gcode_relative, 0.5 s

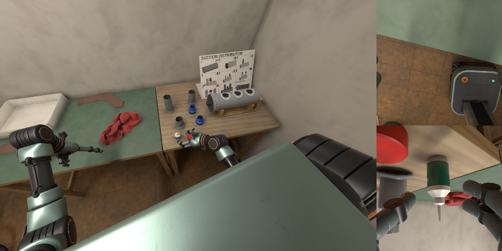R 446 -146 71, 68 44 -59, -54 84 0, 51, tips 0 -35 145, 12 34 146, -12 34 146. L 520 351 119, 9 0 -100, 0 -100 0, 126, tips 0 75 145, 12 -74 147, -12 -74 147. Base. Head -24 56. Camera 117 -28 714, 51 -23 -83, -41 -91 0

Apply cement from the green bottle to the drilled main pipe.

T1 G91 G1 X7.8 Y4.9 Z-8.0 A0.3 B-0.1 C-0.2 S46.1
T1 M100 (thumb) 0.0 2.8 0.0
T1 M100 (index) 0.0 -2.2 0.0
T1 M100 (middle) 0.0 -2.3 0.0
